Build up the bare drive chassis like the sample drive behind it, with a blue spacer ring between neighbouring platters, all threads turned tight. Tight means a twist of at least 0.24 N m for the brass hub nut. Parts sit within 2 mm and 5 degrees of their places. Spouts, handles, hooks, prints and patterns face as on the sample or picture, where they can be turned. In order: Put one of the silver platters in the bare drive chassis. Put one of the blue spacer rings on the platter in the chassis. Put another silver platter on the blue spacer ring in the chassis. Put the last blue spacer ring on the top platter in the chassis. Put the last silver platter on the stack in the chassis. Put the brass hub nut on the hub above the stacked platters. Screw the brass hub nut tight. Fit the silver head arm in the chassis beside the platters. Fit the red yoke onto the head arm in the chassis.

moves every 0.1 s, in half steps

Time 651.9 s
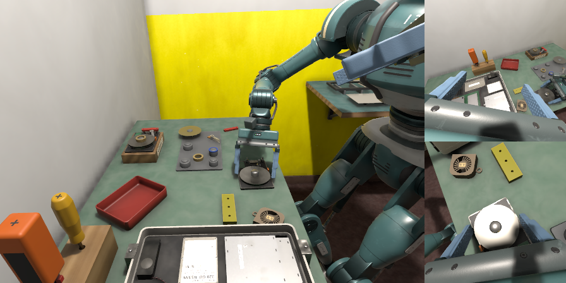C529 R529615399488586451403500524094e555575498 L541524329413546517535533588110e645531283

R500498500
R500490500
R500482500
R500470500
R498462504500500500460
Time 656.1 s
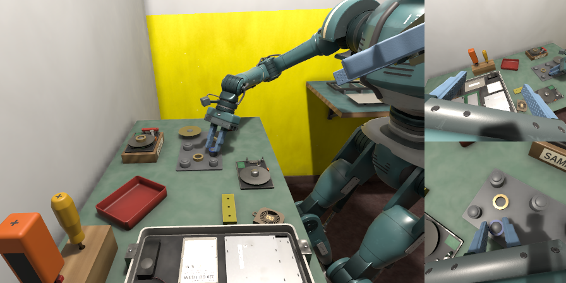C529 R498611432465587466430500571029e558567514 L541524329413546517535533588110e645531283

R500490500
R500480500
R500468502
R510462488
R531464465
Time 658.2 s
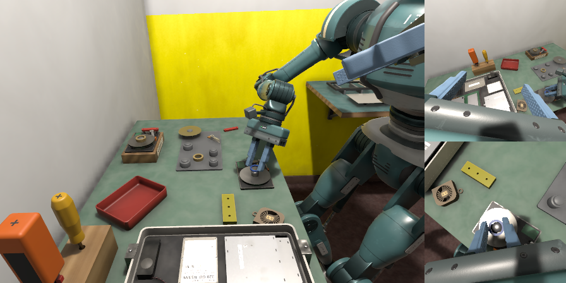C529 R528608399467588465428500569029e554578491 L541524329413546517535533588110e645531283

R498516500
R498514500
R500514500
R500514500
R500510500
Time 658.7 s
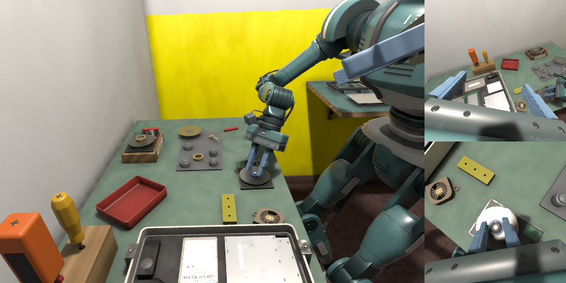C529 R528612399466588465428500569029e555579492 L541524329413546517535533588110e645532283

R500506500
hold
hold
R500500500500500500510
hold
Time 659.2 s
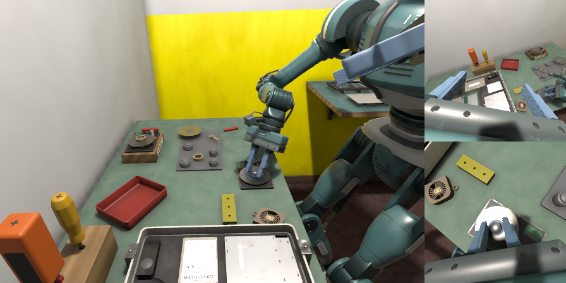C529 R528613399466588465428500569029e555579492 L541524329413546517535533588110e645531283

hold
hold
hold
R500494500
R500486500
R500476500
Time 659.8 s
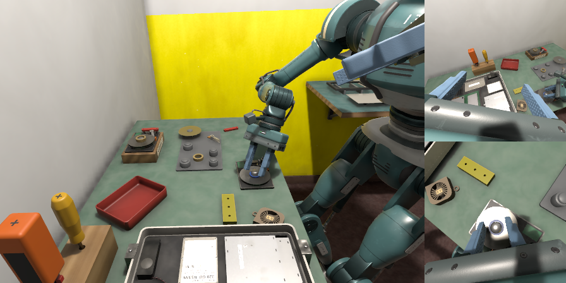C529 R528612399466588465428500569039e555579492 L541524329413546517535533588110e645531283

R498468504500500500540
R485460521500500500540
R468458543500500500540
R451470566500500500540
R441484582500500500537
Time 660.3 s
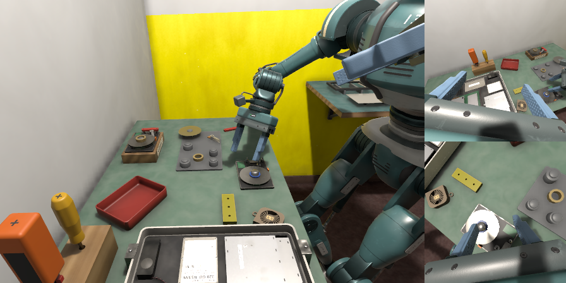C529 R520602410466588465428500569073e553573498 L541524329413546517535533588110e645532283

R436494588498502500500
R436498588
R436500590
R434500589500500502500
R434500589500502502500
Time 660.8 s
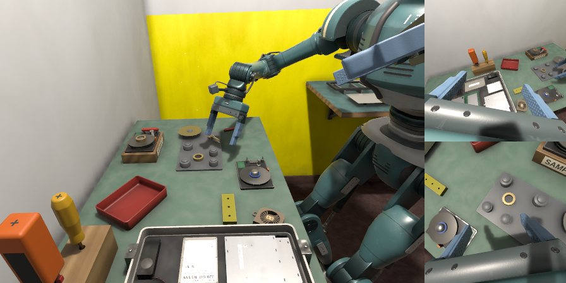C529 R503602433466587464428500570097e558564516 L541524329413546517535533588110e645532283

R434502589
R434502587
R434500587
R436500588500502502500
R439504586
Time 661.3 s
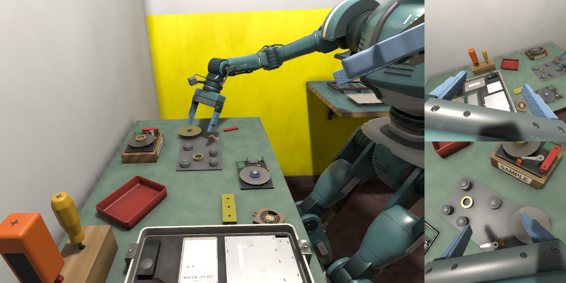C529 R487602455465587465429500571097e562558524 L541524329413546517535533588110e645532283

R445514576
R451522564
R466524545
R479518527500502500500
R492510512
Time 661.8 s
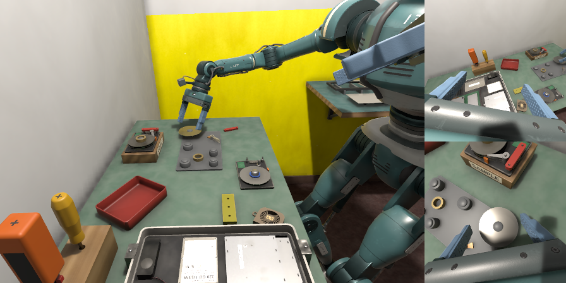C529 R476607470465587465430500571097e562558524 L541524329413546517535533588110e645532283

hold
hold
R500500500
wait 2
R500510500
R498522500
R500526500
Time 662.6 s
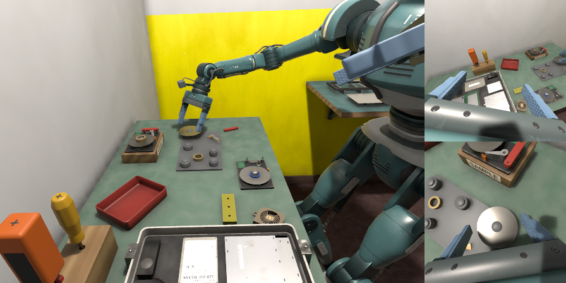C529 R475609470465587465430500571097e562559524 L541524329413546517535533588110e645531283

R500522500
hold
R500504500
R500500500
hold
R500500500500500502460
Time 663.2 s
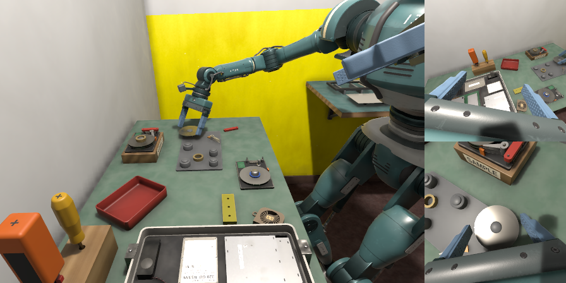C529 R475612470464587465430500571097e562560523 L541524329413546517535533588110e645531283

R500500500500500502460
R500500500500500500460
R500500500500500500460
R500500500500500500490
R500500500500500500490
R500498500500500500490
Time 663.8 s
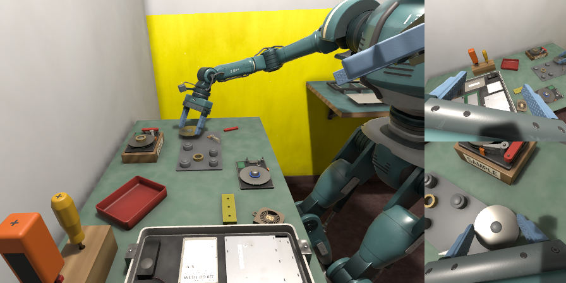C529 R476612470464586465430500571084e562560524 L541524329413546517535533588110e645531283

R500494500
R500486500
R500474500
R502464496
R517460479500496500500
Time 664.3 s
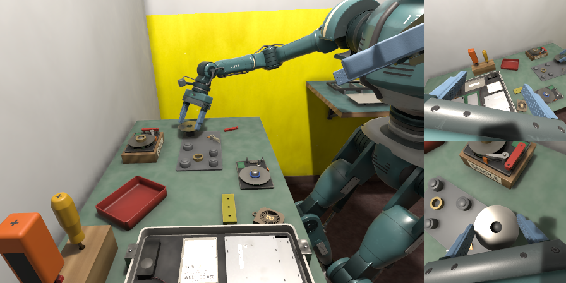C529 R476606469464586465430500571084e562558525 L541524329413546517535533588110e645531283

R534464455500490500500
R549476434500486500500
R557490420500482498500
R566498413498480498500
R568498411498480500500
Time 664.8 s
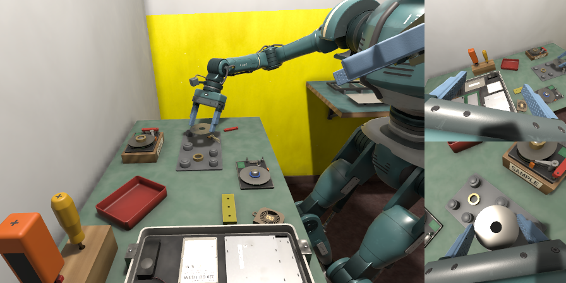C529 R489602452469586460421500562084e562558524 L541524329413546517535533588110e645531283

R568500409500480500500
R568500407500480500500e481514473
R566500409500480500500
R568500411500478498500
R568500411500478498500
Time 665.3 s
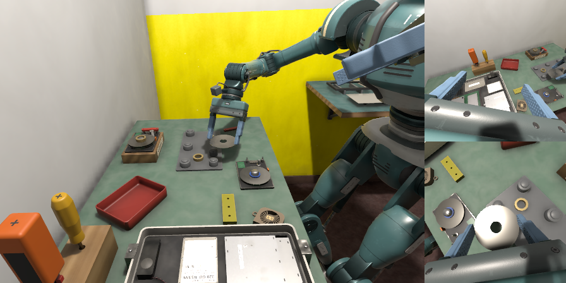C529 R507602428477587456411500546084e557563517 L541524329413546517535533588110e645531283

R568500411500480500500
R566502413500478500500
R561506416498476500500
R555514426498482500500
R547522438500488500500
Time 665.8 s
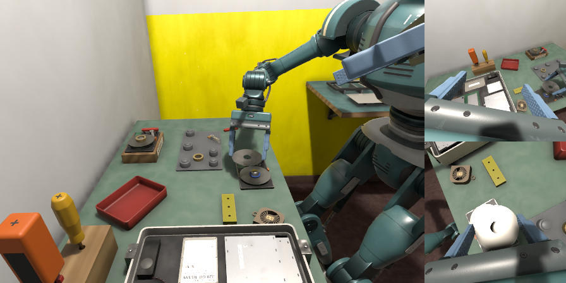C529 R525604404486586452404500527084e552569503 L541524329413546517534533588110e645531283

R534524455500492500500
R521520473
R508510488500498500500
hold
hold
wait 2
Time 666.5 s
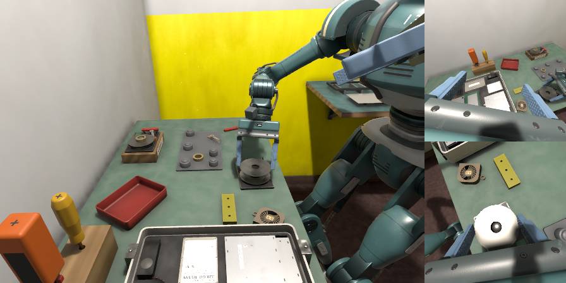C529 R529607399488587452403500524084e552572498 L541524329413546517535533588110e645531283

hold
R500500502
hold
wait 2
R500510500
R500518500
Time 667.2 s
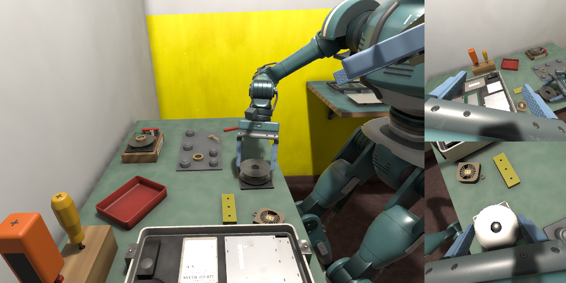C529 R529608399488587452403500524084e552573498 L541524329413546517535533588110e645531283

R500522500
R500520500
R500516500
R500514500
hold
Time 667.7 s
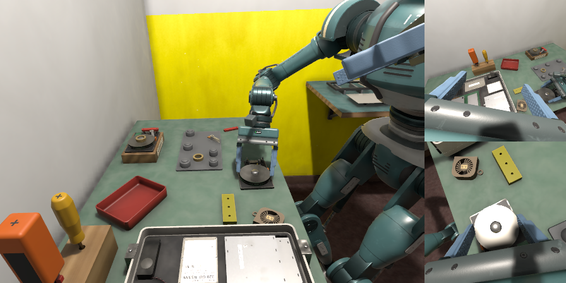C529 R529613399488587452403500524084e554574498 L541524329413546517535533588110e645531283

R500502500
hold
hold
R500500500500500500510
hold
hold
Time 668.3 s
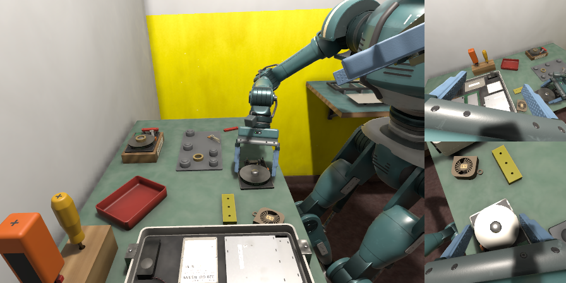C529 R529613399488587452403500524094e554574498 L541524329413546517535533588110e645531283

hold
R500496500
R500492500
R500482500
R500472502
R488462510502500500460
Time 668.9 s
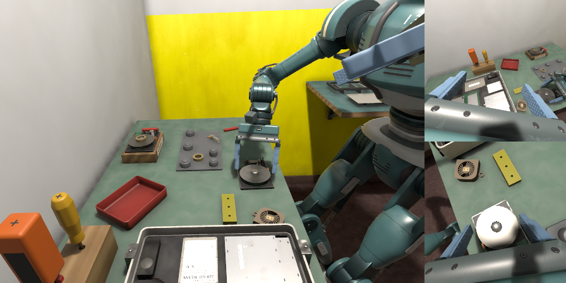C529 R529610399488587452403500524094e553573498 L541524329413546517535533588110e645531283

R467458521508502496460
R447466536516506495461
R430480547524508493500
R418494555528508491500
R410500560530508489500
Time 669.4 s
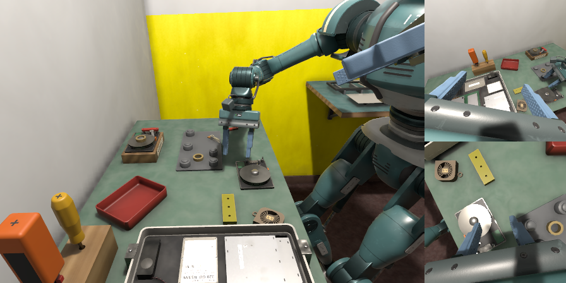C529 R516602407490593464404500528056e546564496 L541524329413546517535533588110e645531283

R409504564532508489500
R416506561534510489500
R422512555530510489500
R430520547524506493500
R442524540516504497500
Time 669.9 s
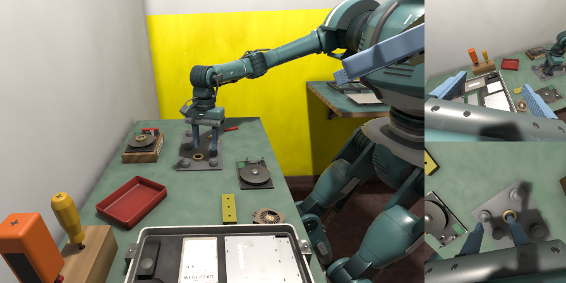C529 R492605424499600494407501536048e539556487 L541524329413546517534533588110e645531283

R461522526512504498500
R479516513
R492506504
R498502502500500500500
hold
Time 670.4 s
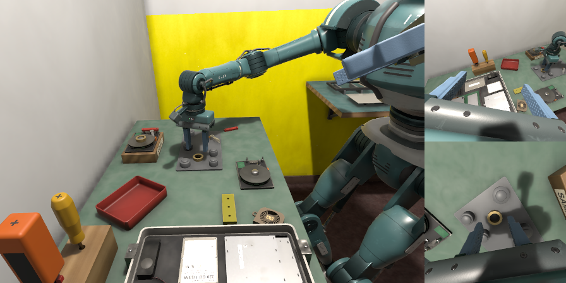C529 R486608428500600499407500538048e538555484 L541524329413546517535533588110e645531283

hold
R500506500
R500514500500498500500
R502524498502496500500
R502528498502496500500
